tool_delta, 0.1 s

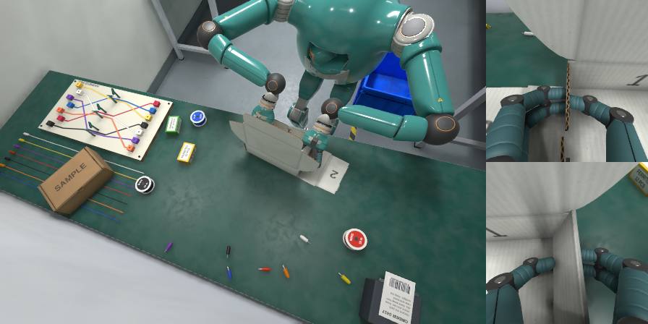R -49 798 435, -38 78 -50, -83 -5 55, 29, tips 0 -25 130, 12 21 131, -12 21 131. L 126 798 304, -44 59 -68, -84 1 55, 0, tips 0 8 128, 12 -7 130, -12 -7 132. Base. Camera 824, -11 91 39, 99 12 0

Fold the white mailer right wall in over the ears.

R504505503500508501496t500500499i500494500m500495500 L492500506500503501500t500485490i500514492m500516489 B500500500
